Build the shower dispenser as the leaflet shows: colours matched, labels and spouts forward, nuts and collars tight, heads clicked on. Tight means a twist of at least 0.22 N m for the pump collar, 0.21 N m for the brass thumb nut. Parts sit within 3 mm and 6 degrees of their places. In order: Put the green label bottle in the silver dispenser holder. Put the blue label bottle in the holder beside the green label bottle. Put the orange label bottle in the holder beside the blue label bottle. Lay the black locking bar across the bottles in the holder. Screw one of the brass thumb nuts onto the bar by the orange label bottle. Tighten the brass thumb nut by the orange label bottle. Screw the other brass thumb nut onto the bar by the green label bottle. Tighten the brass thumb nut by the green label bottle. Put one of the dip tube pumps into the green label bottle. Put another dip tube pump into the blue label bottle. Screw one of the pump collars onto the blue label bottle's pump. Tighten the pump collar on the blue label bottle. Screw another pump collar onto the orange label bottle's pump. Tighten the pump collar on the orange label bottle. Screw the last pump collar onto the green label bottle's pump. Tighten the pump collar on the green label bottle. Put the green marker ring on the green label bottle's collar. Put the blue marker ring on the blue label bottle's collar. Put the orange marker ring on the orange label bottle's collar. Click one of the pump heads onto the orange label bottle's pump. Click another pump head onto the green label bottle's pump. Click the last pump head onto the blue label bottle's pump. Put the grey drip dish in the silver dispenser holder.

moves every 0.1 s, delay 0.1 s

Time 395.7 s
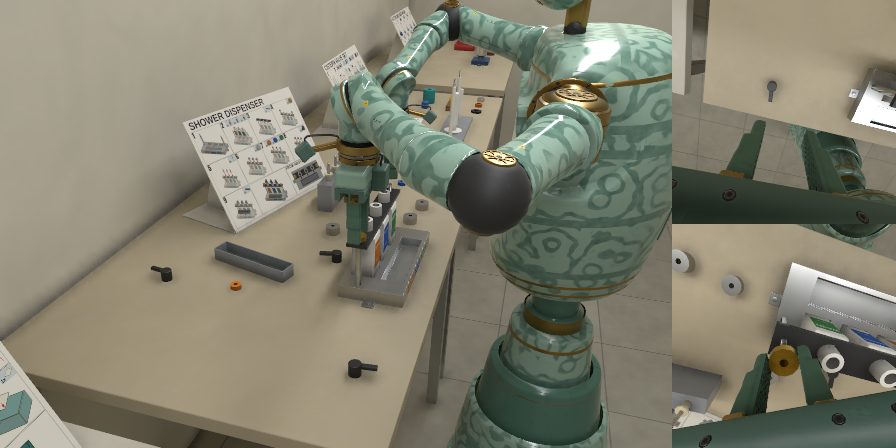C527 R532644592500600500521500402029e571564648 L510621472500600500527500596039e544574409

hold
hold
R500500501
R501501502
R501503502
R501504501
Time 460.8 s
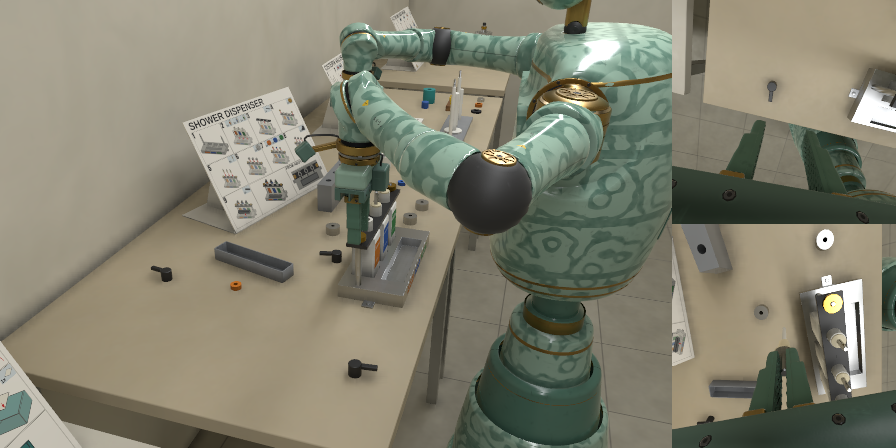C527 R512624590500600501595500470007e564578642 L510621472500600500527500596039e544574409

R506491438
R506491438
R505492439
R505493441
R505497450499500500500
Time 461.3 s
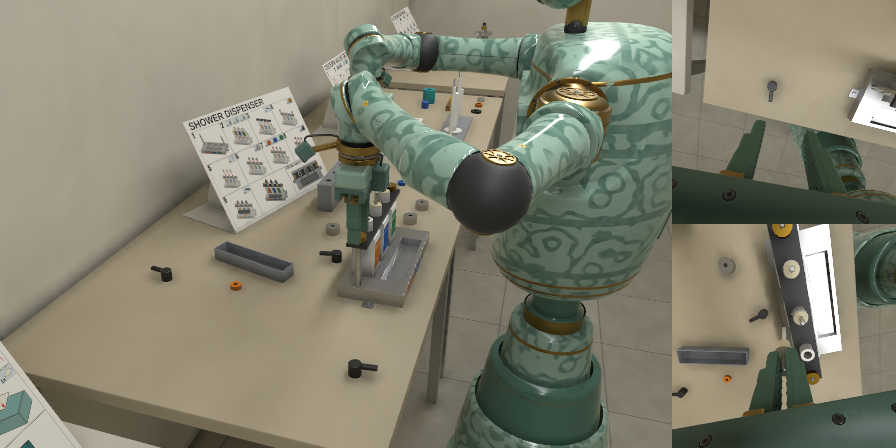C527 R514619557500600501595500470007e550577621 L510621472500600500527500596039e544574409

R504500462
R502502477
R501502489
R501501496
hold
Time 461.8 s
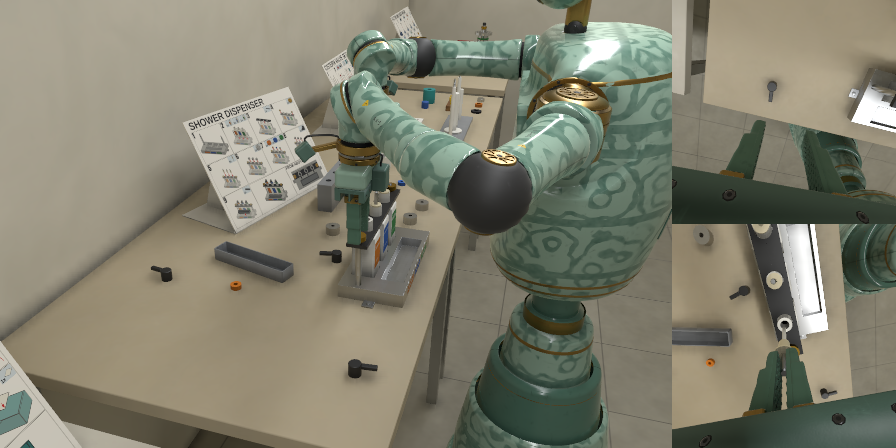C527 R516620542500600500595500470007e546577607 L510621472500600500527500596039e544574409

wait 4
R500499501
hold
hold
hold
R501504501
R502509501
R502516500
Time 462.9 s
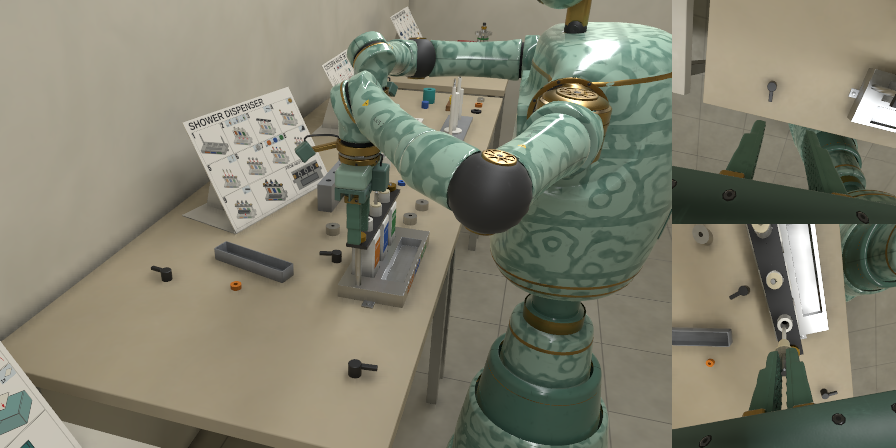C527 R516621542500600500595500470007e546578607 L510621472500600500527500596039e544574409

R501522500
R500525500
R500526500
R500523500
R500517500
